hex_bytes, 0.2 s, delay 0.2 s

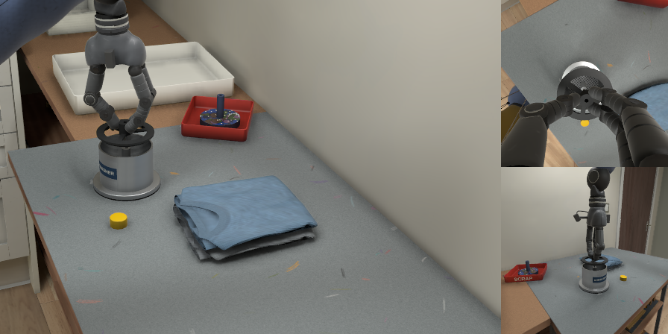R -212 635 1336, 8 100 -1, 99 -8 -7, 12, tips 0 -18 176, 15 16 178, -15 17 178. Camera 776, 2 48 88, 100 -5 0

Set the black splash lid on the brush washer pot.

8067F581C800800800FFF800800800800800800800800800
